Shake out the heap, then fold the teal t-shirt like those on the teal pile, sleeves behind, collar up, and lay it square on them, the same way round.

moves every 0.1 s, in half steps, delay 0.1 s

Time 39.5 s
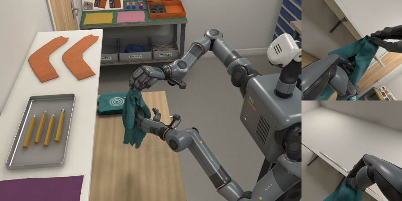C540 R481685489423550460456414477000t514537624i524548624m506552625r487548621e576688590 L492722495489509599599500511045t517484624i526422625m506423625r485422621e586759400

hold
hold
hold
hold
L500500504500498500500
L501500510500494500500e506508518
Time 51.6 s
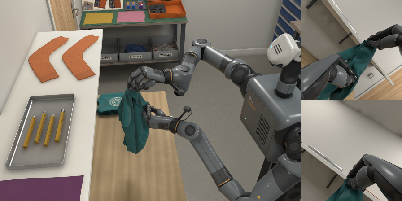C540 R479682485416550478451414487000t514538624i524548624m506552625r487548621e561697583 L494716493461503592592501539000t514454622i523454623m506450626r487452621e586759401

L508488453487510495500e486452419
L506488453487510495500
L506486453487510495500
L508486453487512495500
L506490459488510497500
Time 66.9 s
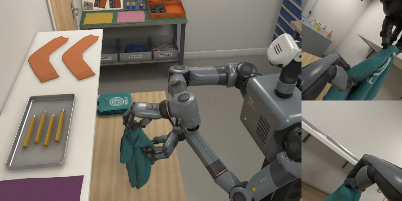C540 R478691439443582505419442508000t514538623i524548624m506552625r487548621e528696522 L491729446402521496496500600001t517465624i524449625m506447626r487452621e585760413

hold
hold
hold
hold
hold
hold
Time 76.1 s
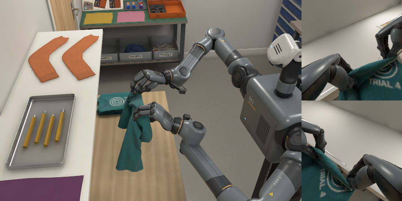C540 R481693494420550467454413481000t514538623i524548624m506552625r487548621e578686591 L484693457408534522533594492000t518465624i524448625m506448625r487452621e576717366

Re495564507
R502498500e492572503
Re494574499
Re493576495
R500498500e493578489
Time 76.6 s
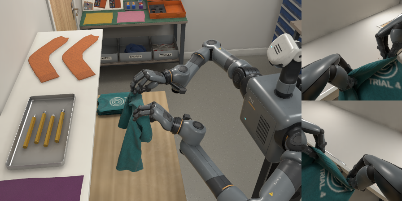C540 R481693495420550467454414481000t514538623i524548624m506552625r487548621e577704592 L484693457408534522533594492000t518465624i524448625m506448625r487452621e576717366

Re492578483
Re492576477
Re493576472
Re493574469
Re495572464
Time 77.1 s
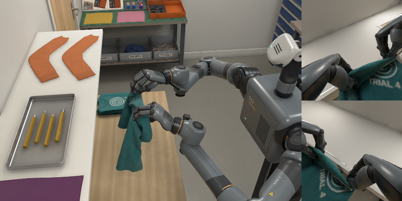C540 R481693495420551467453414481000t514538623i524548624m506552625r487548621e574725586 L484693457408534522533594492000t518465624i524448625m506448625r487452621e576717366

R496510502500500502500 L494510503
R489526507498500504500e516548478 L487526507500500498500
R475548516497500508500e528560473 L475548516
R464564521497500510500 L464562521500500498500
R454570522497500508500 L456566524
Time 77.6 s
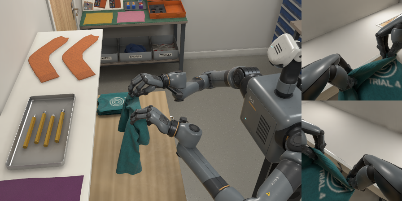C540 R476702497418546466458411482000t514538623i524548624m506552625r487548621e579745576 L479702460409535522534594492000t518465624i524448625m506448625r487452621e574722370

R452566523497500508500 L452564523498502496500e481522536
R450560523497500510500 L448558523e479512536
R448554521497500510500 L446548523500500498500e476510540
R438544522497500506500 L438542524e472508549
R426536525 L426536525e469502555
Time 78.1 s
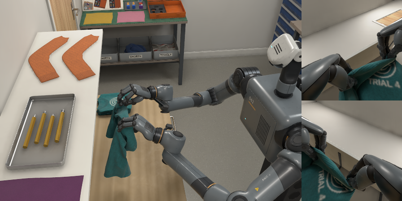C540 R463716503415538465464408485000t515538623i524547624m506552625r487548621e582758564 L466716466410537522536593492000t518465624i524448625m506448625r487452621e569726379

R414530526 L414530524e466494565
R408526527 L408526525e463486574
R416522524 L414524522
R428526521 L428526521
R453532518502500500500 L455534516500500496500
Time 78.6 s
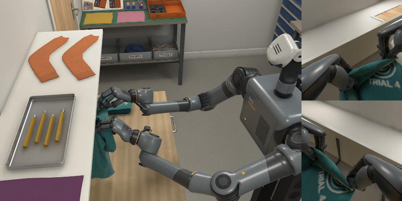C540 R440725509415538465465407486000t515538623i524547624m506552625r487548621e570758553 L442725472410537522536593492000t518465624i524448625m506448625r487452621e560724398

R483542516502500496500 L481544514497500494500
R505558514503500492500 L503558512497500492500
R517574512505500489500 L517572512497500490500
R523580512505500489500 L525580512497500488500
R527578510505500489500 L527578508497500486500
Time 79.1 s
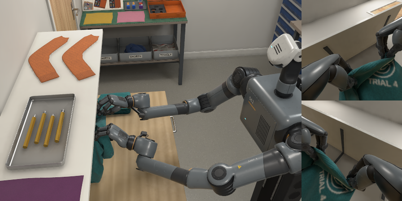C540 R438743513418545466458411483000t515538623i524547624m506552625r487548621e572760551 L441743477413545521543589490000t518465624i524448625m506448625r487452621e559728408

R533572507505500487500 L531572505497500486500
R539566504505500486500 L539566504497500486500e517526484
R547562504507500485500 L547560504497500486500
R553560505507500487500 L551558503497500486500
R557558505507500487500 L556558503497500486500
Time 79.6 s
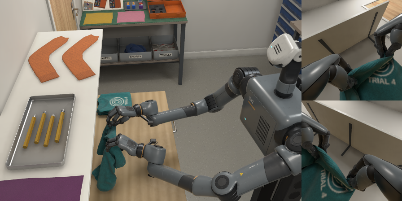C540 R448761515423556468448417479000t515538623i524547624m506552625r487548621e581763555 L451760478419555519554583487000t518465624i524448625m506448625r487452621e563735405

R558558503505500486500 L558556503497500486500
R560556502505500486500 L560556502497500484500
R563554504507500487500 L563554504497502484500e526526476
R565552504507498487500 L564552502495500486500e526522476
R564552502507498485500 L562552502495500486500e526522481
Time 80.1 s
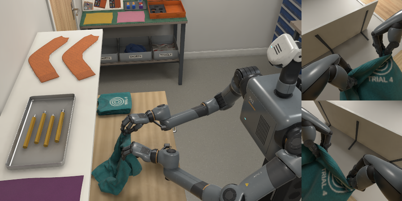C540 R465777516431566472439425475000t515538623i524548624m506552625r487548621e595764561 L468777479428567518565575485000t518465624i524448625m506448625r487452621e571744399

R563552504506500483500 L561550504497500484500e527520483
R561550504506500483500 L561550504496500482500e525520486
R561548504506498483500 L563548504494500480500e523518486
R563548504508500481500 L563548504494500480500e523516488
R565548504508500481500 L565546504496500480500e523516488
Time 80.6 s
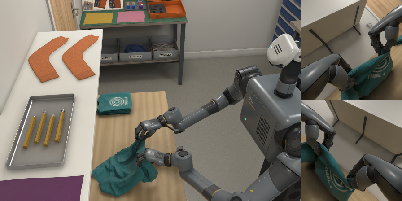C540 R483791517442578476428437470000t515538623i524548624m506552625r487548621e608760568 L485791480439578515576563482000t518465624i524448625m506448625r487452621e578750394

R567546504506500481500 L567544504496500482500e521514490
R567542506506500481500 L567542504494500482500
R567540506508498481500 L567540504494500480500
R569538506508498481500 L569538506494500478500
R571536505508500479500e515458537 L569534506494500478500e515508493
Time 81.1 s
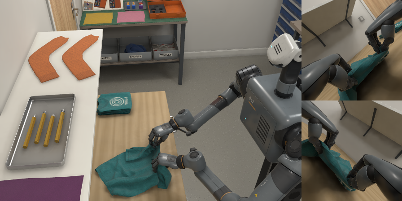C540 R501803518456588482419453466000t515538623i524548624m506552625r487547621e617753575 L504804482454588511586547479000t518465624i524448625m506448625r487452621e585754392

R561528504508500481500 L561526504494500480500
R545520504507500485500 L544520502497500484500
R526512502505500489500 L526512502497500490500
hold
hold
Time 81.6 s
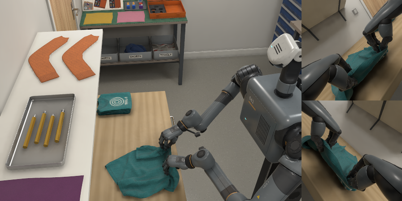C540 R514809519469594487413466465000t515538623i524548624m506552625r487547621e621745582 L517809483467594508591534478000t518465624i524448625m506448625r487452621e588756391

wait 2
Ri498479489 Lt504460480
Rt506530486i499486493m500494496r500505501 Lt503468485i499518492m500507496r500495501
Rt503504497i501509501m500511500r499515502 Lt500493496i500496499m500489500r498483502
Rt502478501i503530502m500528501r497531501 Lt499518500i502474500m500472500r498472501
Rt502470501i503530501m500525500r497531499 Lt499527500i503472500r497472499
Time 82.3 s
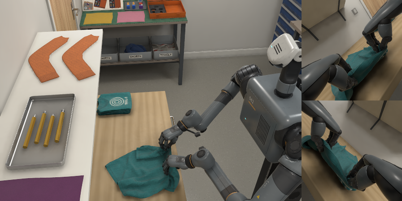C540 R514809519469594487413466464000t515539623i524550625m506554625r487552622e620744582 L517809483467594508591534478001t518464624i524447626m506446625r487447622e588756391

Rt501465500i503526498m500518499 Lt499531500i502474498m500482499r498482498
Rt500483499i501514498m500510499 Lt500516499i501486498m500490499r499490499
Rt500495499i501506499 Lt500504499i501495499r499494499
Rr500501500 Lt500499500
Rt500502500 Lr500498500
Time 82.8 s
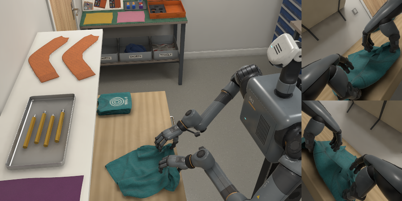C540 R514809519469594487413466464059t517508623i527583624m506582625r484583621e620744582 L517809483467594508591534478058t517491623i527416624m506418624r484418621e588756391

hold
hold
R508486503 L510486497500498498500
R517468508500500498500 L518468494
R519452514502500496500 L523452490500496496500e500490480
R516444519502500496500 L523444484499494494500e498488478
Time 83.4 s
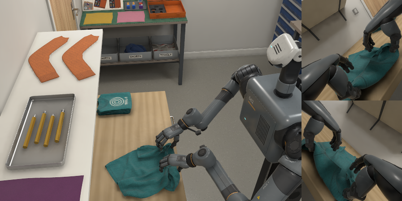C540 R516806520469594487413467464058t517510623i527584624m506584625r484583621e621741584 L519806482467594508592533479057t517490623i527416624m506416624r484416621e589756389

R506444522503502494500 L514444477499492492500e496488478
R494446521503506490500 L503446470497490490500e496488482
R484448524503508488500 L495450464497488488500e494484482
R480452528503508490500 L491452463499488488500
R475454530503508490500 L486454457499488490500
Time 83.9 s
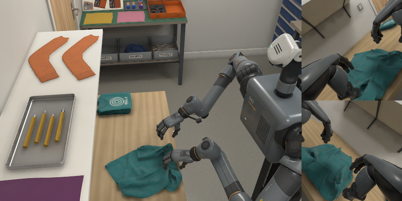C540 R517791526476597491409474467058t517510623i527584624m506584625r484583621e615722594 L522791475475597504596526486057t517490623i527416624m506416624r484416621e588752384

R469454533505508489500 L481454452497488490500
R459458538505508489500 L473458444497488488500
R452460541505510489500 L466460441499488488500
R442462542503510490500 L458464436499490490500e489468471
R436468542503508492500 L452468432499490490500
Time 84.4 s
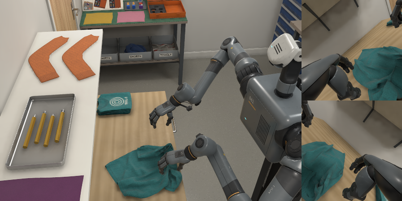C540 R506778537487599496404486474058t517510623i527584624m506584625r484583621e599698597 L515778459486599501599514498057t517490623i527416624m506416624r484416621e586745376

R441476536503506494500 L454476442499490492500
R454482526504504496500 L466484457499492494500
R475490516502502498500 L482492478
hold
L502498500
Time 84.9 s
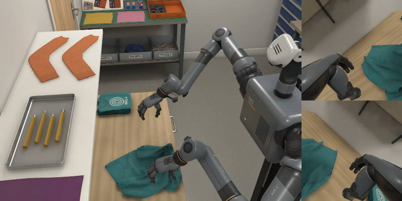C540 R494773544492600498403491478058t517510623i527584624m506584625r484583621e590688595 L507774447491600500600509505057t517490623i527416624m506416624r484416621e585741373

hold
R500500498t500504500i500497500m500497500r500497500 L498500500t500496500i500503500m500503500r500503500
R489502491t500505500m500499500e484494496 L492504501500498498500t500495500m500501500r500504500
R481502488500498500500t500516499i499491500m500496499e475504494 L488504501t501484499i499509500m500504500
R472502484502496500500t500503500i500498500m500499500e484534503 L484506499500496500500t500498500i500502500m500501500
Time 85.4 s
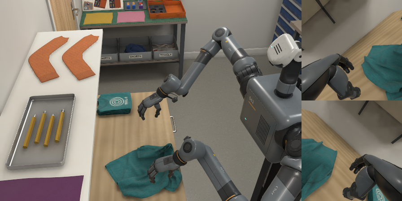C540 R494774544491600498403491478053t517512623i527582624m506582625r484581621e589687594 L506774448492600500600508505053t517488623i527418624m506418624r484418621e584741373

R459510472502494498500t500498500m500498500e478592504 L474510500500494498500t500489499i499507500m500505500
R441516453500490498500 L462516504500490496500t499507500i500497500m500501500
R435522444500488496500 L454522506500488496500
R433524444502488498500 L452526506500488498500t500508501
R436526444502488498500 L455528508502490498500m500499500e477496532
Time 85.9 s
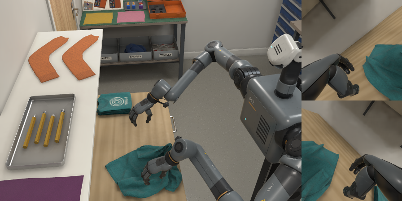C540 R482777534495600498405494471049t517514623i527579624m506580624r484581621e580709593 L498777448494600499599506512045t517483623i526422624m506421624r484420621e580742379

R440526443502488498500 L457528510502490498500
R443528447502488500500 L459532510500488498500
R443534449502488500500 L459534512500488498500
R443536451502490498500 L457534512502488498500
R447536451500490498500 L457538514502488498500
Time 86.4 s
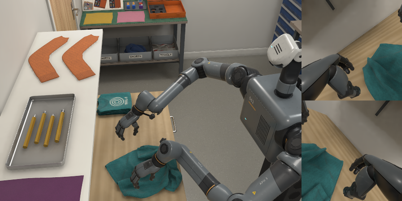C540 R465786518498600499409498459050t517514623i527580624m506580624r484581621e563725579 L486786451497600499597503523050t517487624i527420624m506420624r484420621e573742390

R449536448500488500500 L459538514500490498500
R451538450502490500500 L461540516500490498500
R453544452502490500500 L459544518500490498500
R456548454500490500500 L462548520500492500500
R464542463498492502500 L468542519500494502500
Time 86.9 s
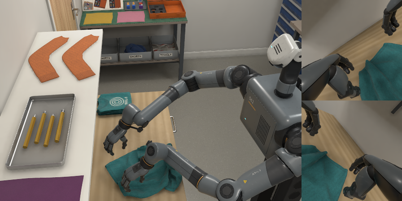C540 R452797503501600501414501449050t517514623i527580624m506580624r484581621e549732560 L474797455501600500594499533050t517487624i527420624m506420624r484420621e568741405

R478532474500494502500 L477532514500494502500
R489518489500498502500 L491516507
hold
L502500500
hold
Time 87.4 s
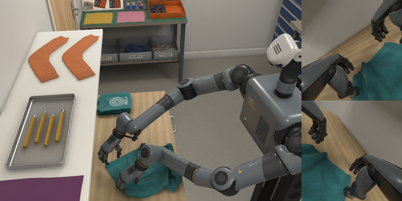C540 R446804497501600500417501444050t517514623i527580624m506580624r484581621e544735549 L469804458500600500593500537050t517487624i527420624m506420624r484420621e566740415

hold
hold
R500508500 L500506500
R500516500 L502516498
R498524498 L502526498
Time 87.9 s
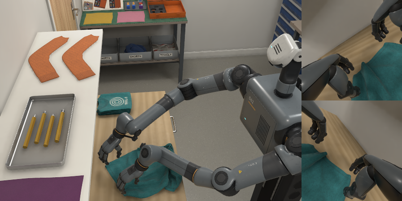C540 R446805497500600500417500445050t517514623i527580624m506580624r484581621e544735549 L469805458500600500593500537050t517487624i527420624m506420624r484420621e566740415

R496530498 L502530498
R498532498 L504532498
R498532500 L504532498
R498526498 L502526498
R498518498 L502518498
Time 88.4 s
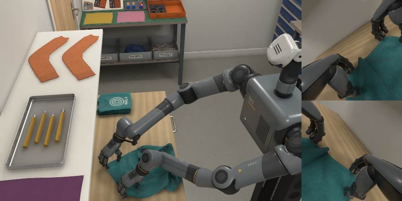C540 R445813497501600500417500445050t517514623i527580624m506580624r484581621e544737544 L470813457500600500593500537050t517487624i527420624m506420624r484420621e567742419

L502510500
R500502500
hold
hold
Rt500503500i500497500m500498500r500497500 Lt500497500i500503500m500502500r500503500
Rt500505500i500495500m500495500r500495500 Lt500495500i500505500m500505500r500505500
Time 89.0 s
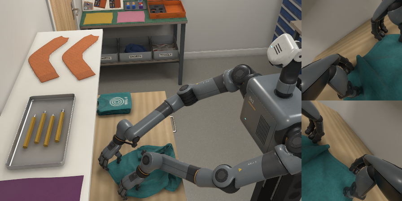C540 R445815497500600500417500445050t517514623i527580624m506580624r484581621e543738542 L470816457500600500593500537050t517487624i527420624m506420624r484420621e568743420

Lt500495500
Rt500504500i500495500m500495500r500495500 Lt500495500i500505500m500505500r500505500
Rt500503500i500496500m500495500r500495500 Lt500496500i500504500m500504500r500505500
Rt500503500i500496500r500495500 Lt500496500i500504500m500504500r500506500
Rt500503500i500496500m500496500r500495500 Lt500496500i500504500m500504500r501506500
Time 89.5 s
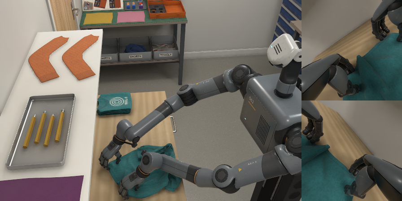C540 R445815497500600500417500445037t517519623i526573624m506573624r485573621e543738542 L470816457500600500593500537037t517481624i526427624m506427624r485427621e568743420

Rt500503500i500496500m500496500r500495500 Lt500495499i500504500m500504500r501506500
Rt500503500i500496500m500496500r500495500 Lt500495499i500504500m500504500r501506500
Rt500504500i500496500m500496500r500495500 Lt500495500i500504500m500504500r501506500
Ri500496500m500496500r500495500 Li500504500m500504500r501506500
Rt500504500i500496500m500496500r500495500 Lt500497500i500504500m500504500r501506500
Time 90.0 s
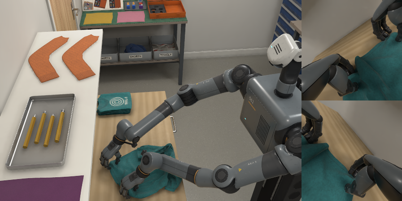C540 R445815497500600500417500445028t517523623i525567624m506567624r486566621e543738542 L470816457500600500593500537025t517475623i525432625m506433624r486437621e568743420

Rt500504500i500496500m500496500r500494500 Lt500496500i500504500m500504500r501506500
Rt500504500i500496500m500496500r500494500 Lt500495500i500504500m500504500r501506500
Rt500504500i500496500m500496500r501494500 Li500505500m500504500r501506499
Rt500504500i500495500m500496500r501494500 Lt500495500i500505500m500504500r501506499
Rt500504500i500495500m500496500r501494500 Lt500495500i500505500m500504500r501506500
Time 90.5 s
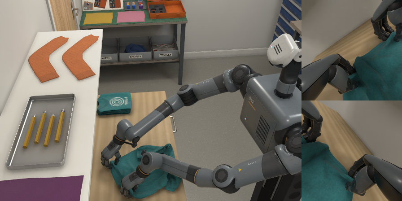C540 R445815497500600500417500445017t517528623i525561625m506561624r487557621e543738542 L470816457500600500593500537015t517470624i525438625m506439624r487446621e568743420

Rt500505500i500495500m500496500r501494500 Lt500494500i500505500m500504500
Rt500505500i500495500m500496500r501494500 Lt500494500i500505500m500505500r500504500
Rt500505500i500495500m500496500r500495499 Lt500494500i499506500m500505500
Rt500505500i499494500m500496500 Lt500493500i499506500m500505500
Rt500505500i499494500m500495500 Lt500496499i499507499m500506500
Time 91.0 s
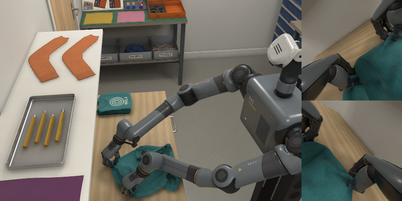C540 R445815497500600500417500445005t517534624i524555625m506555624r487549621e543738542 L470815457500600500593500537006t517466625i524444626m506444625r487452621e568743420

Rt500506500i499494499m500495500r500499500 Li499509498m500506499
Rt500507499m500495500 Li499506498m500507499
Rt500504499i500497499m500499500 Lt501487497i499507498m500504498
Rt502519494i499489496m500495497 Lt503472490i499514494m500507496
Rt504533486i498481491m500491495 Lt505458481i498520490m500511493
